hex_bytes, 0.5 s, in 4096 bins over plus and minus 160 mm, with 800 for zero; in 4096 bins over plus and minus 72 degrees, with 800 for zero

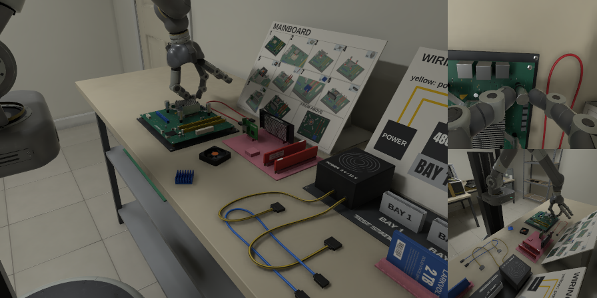R -107 374 1079, 15 98 9, 82 -18 55, 14, tips 0 -20 176, 30 123 158, 0 17 178, -30 123 158. Camera 434, -1 47 88, 100 2 0

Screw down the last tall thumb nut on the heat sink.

8038058047FE748C0BFFF80084E7E080077A8758007987D080077086B
